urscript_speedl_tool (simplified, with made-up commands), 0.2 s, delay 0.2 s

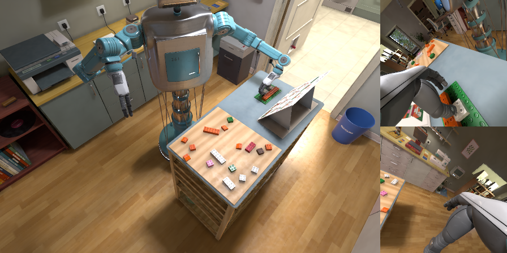R -258 657 619, 0 100 0, 26 0 -96, 96, tips 15 -12 123, 21 106 124, 4 106 125. L 492 1043 1097, 0 100 1, 74 -1 67, 51, tips 15 -13 125, 24 -80 126, 6 -80 126. Base. Camera 1099, -1 80 61, 100 1 0

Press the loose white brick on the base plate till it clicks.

right: speedl(in_tool([0.000, 0.000, 0.000, 0.00, 0.00, 0.00]), a=5)
right: rq_move(0)
right: set_thumb([0.000, 0.000, 0.000])
right: set_index([0.000, 0.000, 0.000])
right: set_middle([0.000, 0.000, 0.000])
left: speedl(in_tool([0.000, -0.002, 0.045, 0.00, 0.00, 0.00]), a=5)
left: rq_move(116)
left: set_thumb([0.000, 0.000, 0.000])
left: set_index([0.000, 0.000, 0.000])
left: set_middle([0.000, 0.000, 0.000])
set_base([0.000, 0.000, 0.00])
